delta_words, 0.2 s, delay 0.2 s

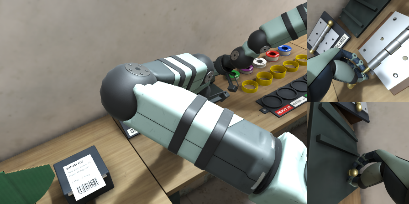R 115 619 814, -8 92 38, -94 -19 27, 26, tips 12 20 105, 20 59 105, 5 59 105, -9 34 56. L 47 609 552, 18 95 -24, 53 -30 -80, 3, tips 11 -23 106, 19 -37 99, 3 -38 98, -8 -34 56. Base. Camera 646, -7 65 76, 99 10 0

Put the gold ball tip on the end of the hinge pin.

R right 1 up 1 ccw 1 close 26t500508500i500490500m500492500r500500500 L up 4 near 5 tipaway 1 ccw 2 tipright 3 open 3t500501500i501498500m499497500r500500500 B500500500
